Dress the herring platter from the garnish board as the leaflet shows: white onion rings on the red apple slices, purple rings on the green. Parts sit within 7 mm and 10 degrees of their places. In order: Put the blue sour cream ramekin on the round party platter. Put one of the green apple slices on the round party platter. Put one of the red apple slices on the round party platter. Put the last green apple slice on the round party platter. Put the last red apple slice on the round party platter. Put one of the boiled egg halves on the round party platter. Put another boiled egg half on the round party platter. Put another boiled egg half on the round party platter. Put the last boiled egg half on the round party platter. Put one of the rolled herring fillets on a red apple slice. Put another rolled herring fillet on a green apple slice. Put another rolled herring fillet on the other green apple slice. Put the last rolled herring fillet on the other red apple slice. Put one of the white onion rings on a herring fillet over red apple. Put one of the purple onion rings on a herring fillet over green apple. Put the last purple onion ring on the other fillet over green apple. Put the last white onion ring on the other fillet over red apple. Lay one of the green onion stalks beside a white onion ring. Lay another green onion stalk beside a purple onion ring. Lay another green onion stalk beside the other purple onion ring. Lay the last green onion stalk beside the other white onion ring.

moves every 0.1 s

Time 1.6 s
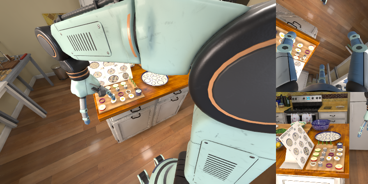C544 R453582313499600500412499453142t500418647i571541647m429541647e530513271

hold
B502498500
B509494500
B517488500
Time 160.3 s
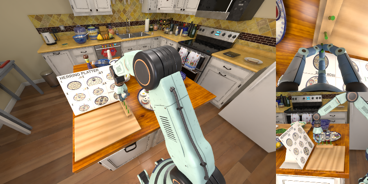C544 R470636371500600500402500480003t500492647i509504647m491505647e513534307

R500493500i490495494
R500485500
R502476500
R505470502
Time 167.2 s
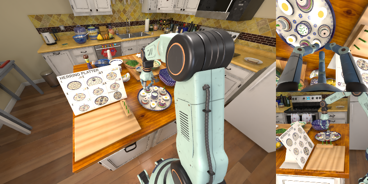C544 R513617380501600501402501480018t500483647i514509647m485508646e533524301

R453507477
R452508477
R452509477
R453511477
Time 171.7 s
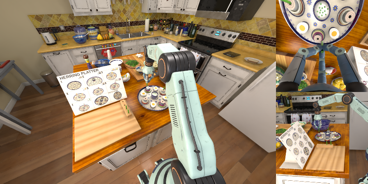C544 R522623409500600500402500480002t500492646i508504647m491505646e534544325

R508513508
R503508503
hold
hold
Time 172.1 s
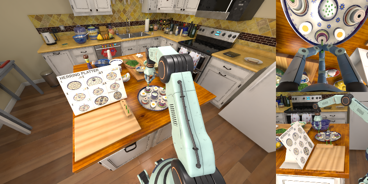C544 R525626412500600500402500480002t500492646i508504647m491505646e535546327

hold
R500502500
R500504499
R500506498
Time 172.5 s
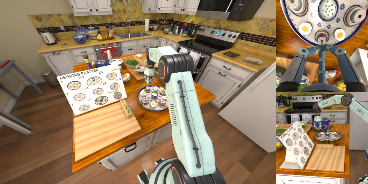C544 R525627411500600500402500480002t500492646i508504647m491505646e535546327

R500506499t500507497i490495494
R500506500
R500506500
R500505500
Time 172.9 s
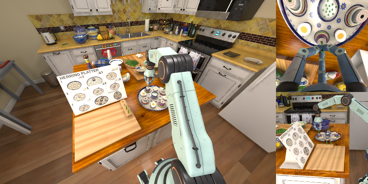C544 R525630411500600500402500480002t500492647i508504647m490505646e535547327

R500505500
R500505500
R500506500
R500506500
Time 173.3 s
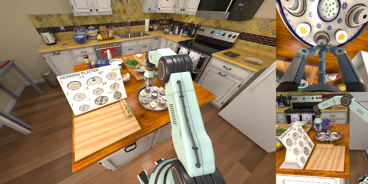C544 R525633411500600500402500480002t500492647i508504647m490505646e535547328

R500505500
R500505500
R500505500
R500505500
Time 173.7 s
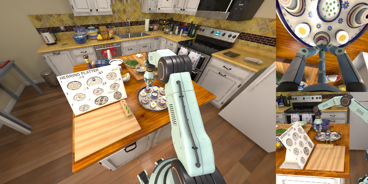C544 R525635411500600500402500480002t500492647i508504647m490505646e535548328

hold
R500501500
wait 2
Rt500504498i494497497m505497498
Rt500501500i499500500m501500500
Rt500498500i502501500m498501500
Rt500496500i503502500m497502500
Rt500492499i506503499m494503499
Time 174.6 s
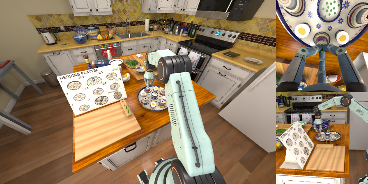C544 R525635411500600500402500480007t500490647i510506647m488506646e535548328

Rt500493500m495503500
Rm499501500
hold
R500497500
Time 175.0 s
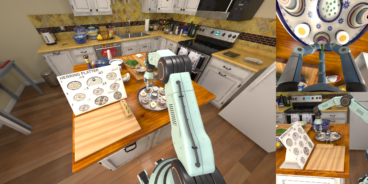C544 R525635411500600500402500480018t500483647i514508646m485509646e535548328

R500490500
R499481499
R497472496
R491467489
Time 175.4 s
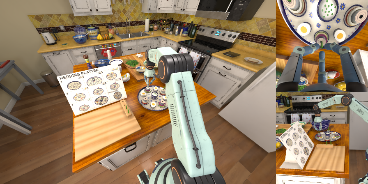C544 R524627410500600500402500480017t500483647i515508646m486508646e535545326

R483467478
R476472469
R471479463
R469486461
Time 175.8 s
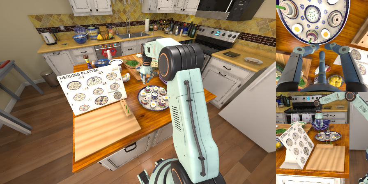C544 R514615398500600501402500480017t500483647i515508646m486508646e532534314

R469492460
R468496458
R468500459
R469503460
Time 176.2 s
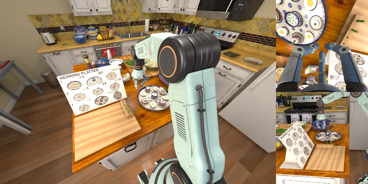C544 R502613382500600501402500480017t500483647i515508646m486508646e528525301

R469506460
R469509460
R469514461
R473518466
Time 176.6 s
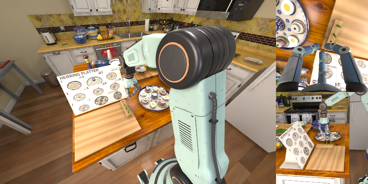C544 R486618362500600501402500480017t500483647i515508646m486508646e526521292

R479521473
R486521481
R493517490
R497512496
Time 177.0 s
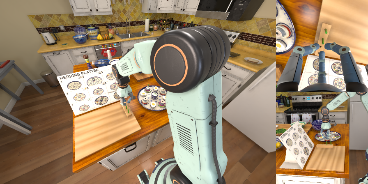C544 R479626353500600500402500480017t500483647i515508646m486508646e523521291

hold
R500501500
hold
hold
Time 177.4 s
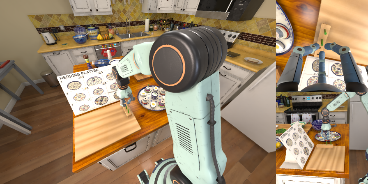C544 R479628353500600500402500480017t500483647i515508646m486508646e523521291

R500507500
R500514500
R500517500
R500516500t500506500i497498501m504498501
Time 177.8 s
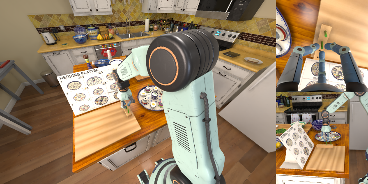C544 R479633353500600500402500480017t500483647i515508646m486508646e522523293

R500512500
R500509500t500506500i496498500m504497500
Rt500506500i495497500m505497500
Rt500506500i495497500m505497500
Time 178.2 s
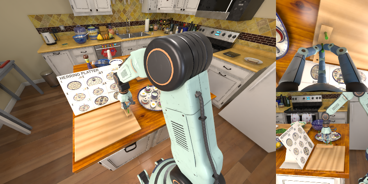C544 R479637353500600500402500480005t500491647i510506647m491505648e520524295

Rt500504500i495497500m505497500
Rt500503498i495497497m505497497
Rt500507495i491495493m509495493
Rt500509494i489494492m511494492
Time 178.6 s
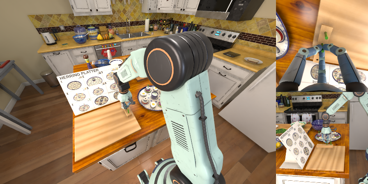C544 R479637353500600500402500480002t500492647i509505647m492504647e521524295

R500499500t500508495
R500493500t500507496i490495494m510495494
R500485500
R501476500
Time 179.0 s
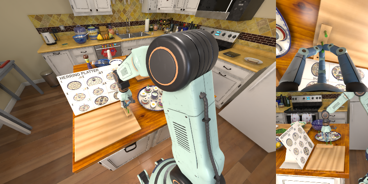C544 R479632353500600500402500480002t500493646i510505646m492504647e521523294

R505469501
R518466504
R531468507
R541477510
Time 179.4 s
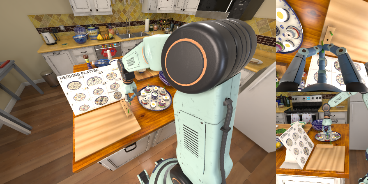C544 R489618355499600500402499480002t500493646i510505646m492505647e528519288

R546487511
R548494511
R550497511
R549501511
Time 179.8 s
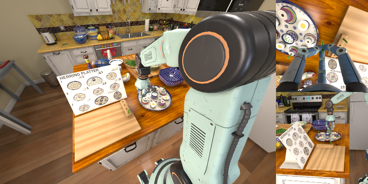C544 R511615360499600500402499480002t500493646i510505646m492505646e534516285

R549504510
R548506510
R549508511
R548511511
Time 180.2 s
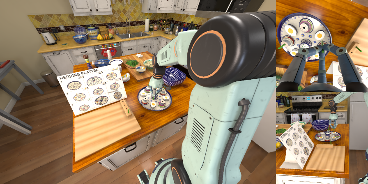C544 R532618365499600500402499480002t500493646i510505646m492505646e539516287

R547513511
R540514509
R531513507
R521512505
